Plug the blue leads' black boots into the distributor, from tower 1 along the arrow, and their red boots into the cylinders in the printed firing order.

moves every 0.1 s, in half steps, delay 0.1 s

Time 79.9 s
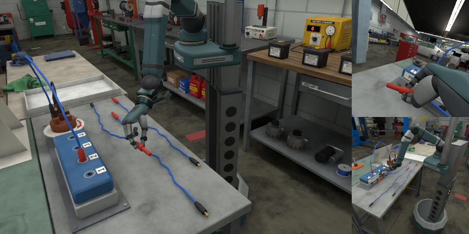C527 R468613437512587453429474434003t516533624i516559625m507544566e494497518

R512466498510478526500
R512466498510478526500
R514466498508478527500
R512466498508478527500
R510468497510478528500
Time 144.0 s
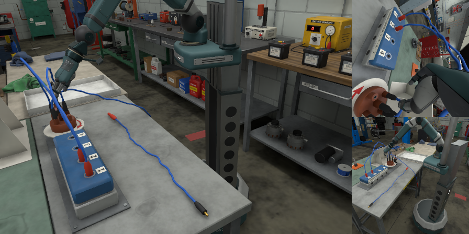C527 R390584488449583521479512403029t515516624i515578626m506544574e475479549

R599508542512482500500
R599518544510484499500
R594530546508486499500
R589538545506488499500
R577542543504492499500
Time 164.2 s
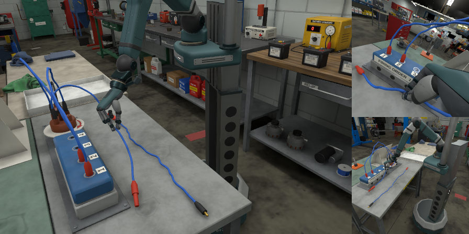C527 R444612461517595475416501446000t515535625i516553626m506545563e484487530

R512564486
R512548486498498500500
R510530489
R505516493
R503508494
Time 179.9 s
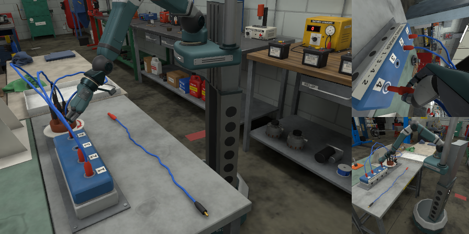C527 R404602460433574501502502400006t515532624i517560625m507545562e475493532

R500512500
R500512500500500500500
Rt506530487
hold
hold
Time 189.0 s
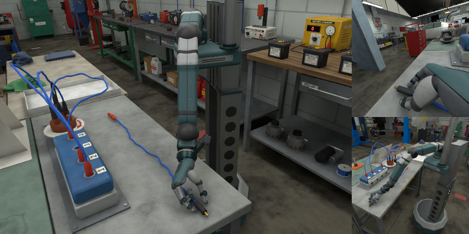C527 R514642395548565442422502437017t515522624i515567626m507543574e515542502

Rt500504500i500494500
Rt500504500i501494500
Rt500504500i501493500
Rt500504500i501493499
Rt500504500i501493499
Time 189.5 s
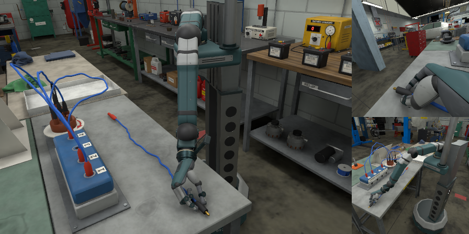C527 R514642395548565442422502437008t516528624i516558626m507543574e515542502

Rt500505499i501493498
R502498502t501518495i503482493m500500498
R509488505500498500500t503529488i505472485m500500497
R521476511t504532486i506470483m500500497
R533466523502496500500t505532486i506469483m500500497
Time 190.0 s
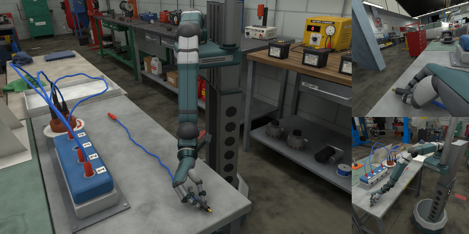C527 R515640396549565442423502437002t515531624i517554625m507543571e515540502

R543460536502494500500t505530487m500500497
R545464553502494500500m500500497
R543474567502494500500m500500497
R540480574502494500500
R535482578504494501500m500500497
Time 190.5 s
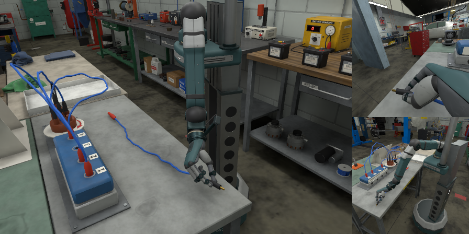C527 R526632409552566446426503433000t514533623i516553625m507543567e519524503

R523482580504496501500
R508482582504498501500
R494482582504500501500m500501498
R481482578504502503500
R469484576504504503500
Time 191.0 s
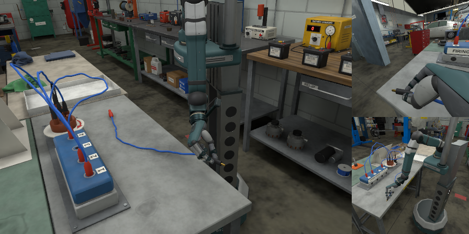C527 R528627429552568448427504432001t514533623i516553625m507544565e521509506

R463486574502508500500
R459486573502508500500
R457486573504508503500
R456486570504510503500
R458486571502510500500
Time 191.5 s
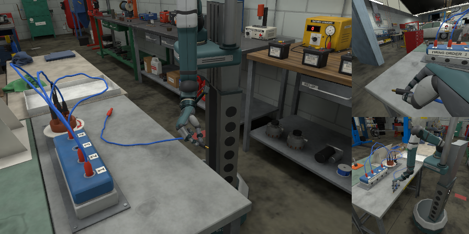C527 R518623450547570447423504437001t514533623i516553625m507544564e515500511

R458488567502510500500t506529487m500501499
R463488561504510503500
R473492545
R482494528502504500500
R490498515
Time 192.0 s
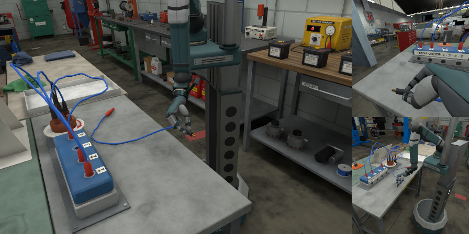C527 R507620467542572445417504444001t514533623i516553625m507545563e508495514

R495500507500502500500
R495500503
Rt507529487
hold
hold
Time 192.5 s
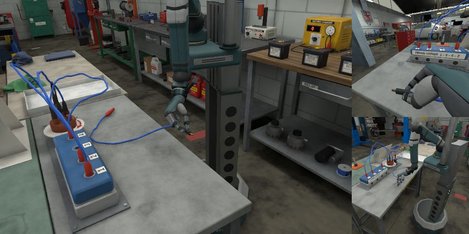C527 R506620468541572444417505445001t514533623i516553625m507546563e507495515

R493492503501498504500
R483484508503496510500
R472474512505494519500
R464468513507490523500
R455462516508488527500
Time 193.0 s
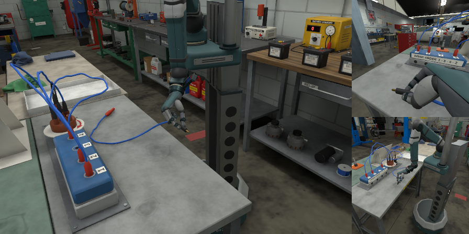C527 R502616470536577448419498442001t515533623i516553625m507546563e506491518

R451456517510488532500
R449454517510486532500
R451456519512486532500
R449458519514486532500
R449458519514486532500
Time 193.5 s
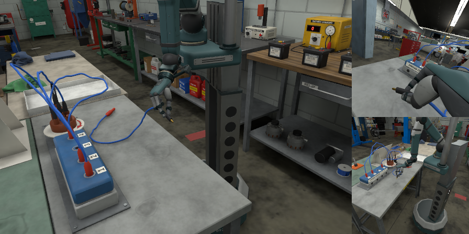C527 R488605475517590459430482431001t516533623i516553625m507546563e502478530

R449458519514486530500
R447458517514486530500
R447460517514486530500
R445460518514486530500
R443460518516486531500
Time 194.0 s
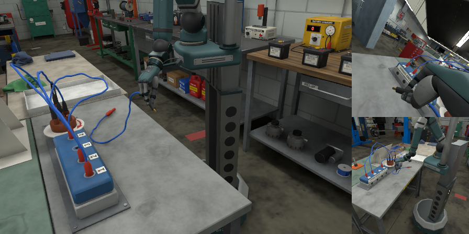C527 R473594480494596472446473420001t517533623i516553625m507546563e501468543

R443460516516486531500
R443462516516486529500
R443464518518488529500
R443464518518486529500
R443462518518486529500
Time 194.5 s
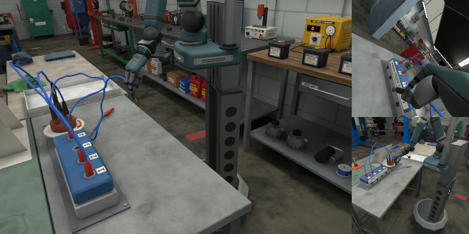C527 R457583485471594484465474410001t517533623i516553625m507546563e502462554

R439464520520488529500
R434466521520488527500
R426470520520490527500
R420476523519492525500
R416484522517496523500
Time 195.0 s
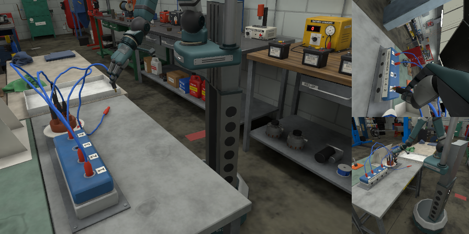C527 R439574490449586496482485403001t517533623i516553625m507546563e502460560

R416490524516498518500
R416496524514502516500
R416502524512504514500
R416504522510504512500
R416508520509504509500
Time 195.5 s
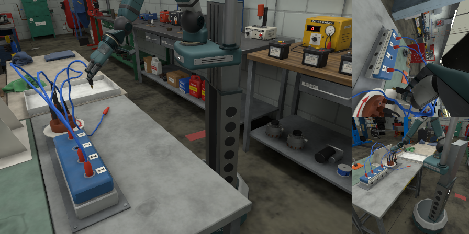C527 R416572496437577506484495401001t517533623i516553625m507546563e494462560

R419518517509504509500
R423530513507504509500
R435542505505504505500
R446550498502504502500
R456552496502504502500
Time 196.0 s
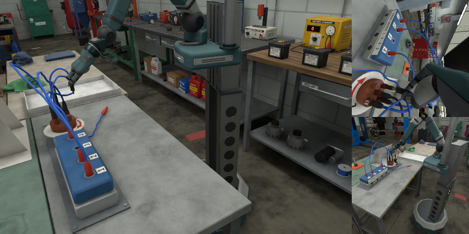C527 R396580499433573513481500402001t517533623i516553625m507546563e482470555

R464550495t503529487
R475538494500502502500
R484526496
R490514499
R494506499
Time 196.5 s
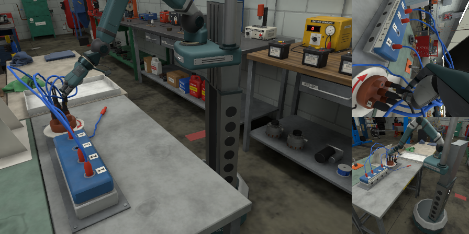C527 R389591498432572515479500402001t516533623i516553625m507546563e472480551

R498502500
hold
R500500500
hold
hold
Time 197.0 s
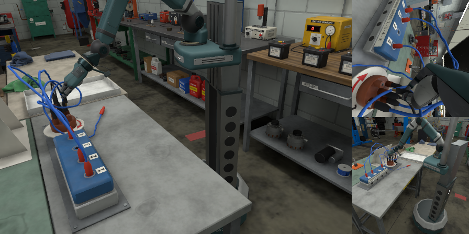C527 R388591498432572515479500402001t515533623i516553625m507546563e471481550

R500500500
hold
hold
hold
hold
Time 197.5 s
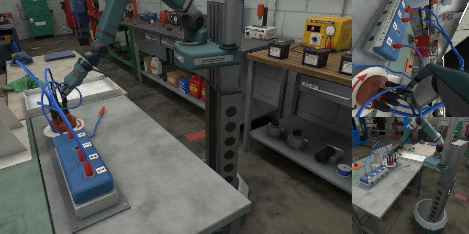C527 R388591498432572515479500402001t514533623i516553625m507546563e471481550

hold
hold
hold
R500506500496502499500
R498514498492506497500t507529487
R499524496490506497500
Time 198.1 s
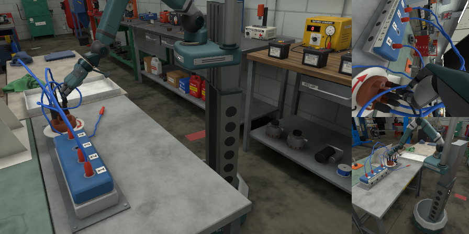C527 R388592498433572514478498403001t514533623i516553625m507546563e471481550

R499528496490506497500
R499526496492504499500
R498520500496502499500
R498512500
R500506500
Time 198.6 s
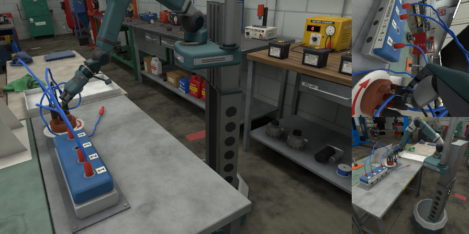C527 R388598497435575513474493404002t515532623i516554625m507546563e468486548

hold
hold
R500500500
hold
hold
hold
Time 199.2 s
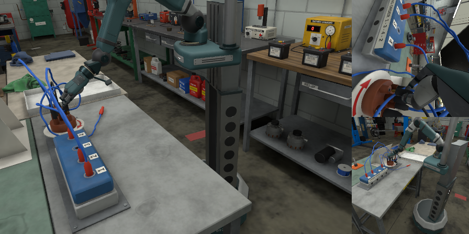C527 R388599497435575513474493404004t515530624i516555626m507546563e468486548

hold
R500500498
hold
Rt508532486i507469483
hold
hold
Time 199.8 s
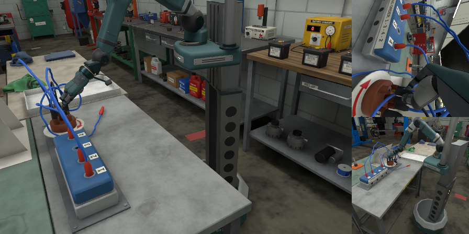C527 R388599496435575512474493404005t515530624i516555626m507546563e468486547

hold
hold
hold
hold
hold
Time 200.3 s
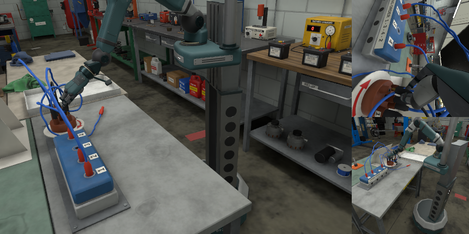C527 R388599496435575512474493404005t518530624i516555626m507546563e468486547

R495502503t504533486
R493506503500500502500
R495510503
R500512502
R500512500
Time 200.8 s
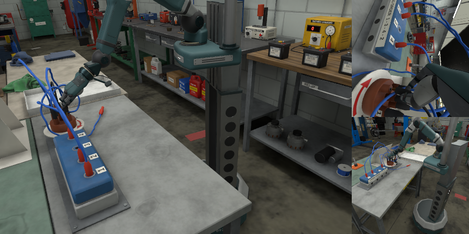C527 R387600497434574513474493404005t518530624i516555626m507546563e467487547

R500512500
R500512502
hold
hold
R500502500
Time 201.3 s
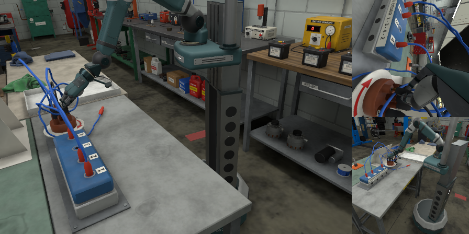C527 R387601497433574512474492404005t516530624i516555626m507546563e466488547

R502494500
R500492500t504532487
R500490500
hold
hold
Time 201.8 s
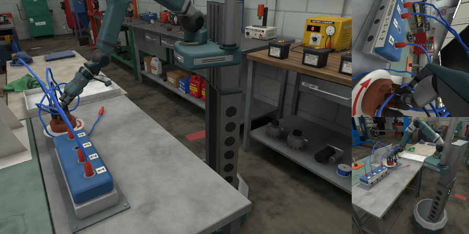C527 R387599497434574513474493404005t517530624i516555626m507546563e467487547

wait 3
R500498502
hold
R501500504
R503502507
R501506506t503533486
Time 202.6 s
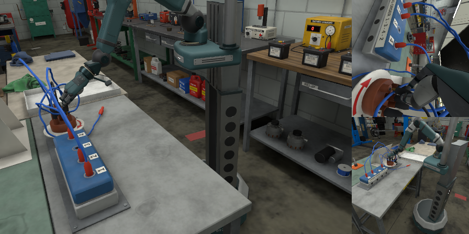C527 R388599497434574513474493404005t517530624i516555626m507546563e467487548

R500510502500500500500
R498514502
R500514500
hold
R500510502
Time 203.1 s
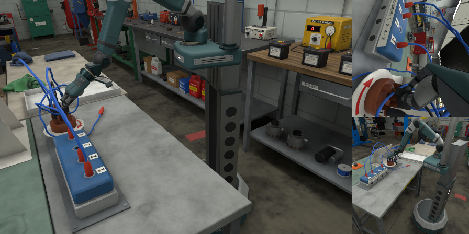C527 R388601497434574512474493404005t514530624i516555626m507546563e467488547

hold
hold
R502500502
R500492502
R498488502
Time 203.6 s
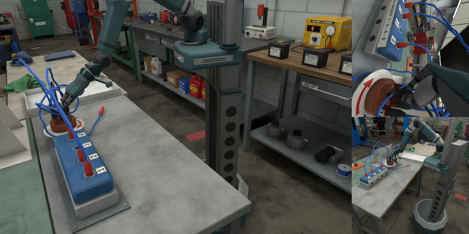C527 R388601498434574513474493404005t514530624i516555626m507546563e467488547

R500490502
Rt507532486
R500498500
hold
hold
